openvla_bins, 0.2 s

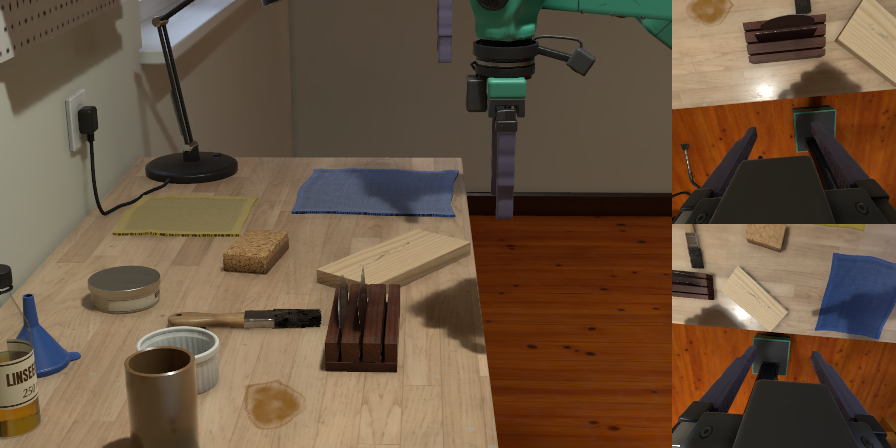R 151 -245 1566, 2 95 31, 7 -31 95, 80. L 185 -31 1247, 2 95 31, 7 -31 95, 80. Camera 546, -2 -95 -31

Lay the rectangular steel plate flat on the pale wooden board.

127 115 124 128 128 128 255 128 128 128 128 128 128 255
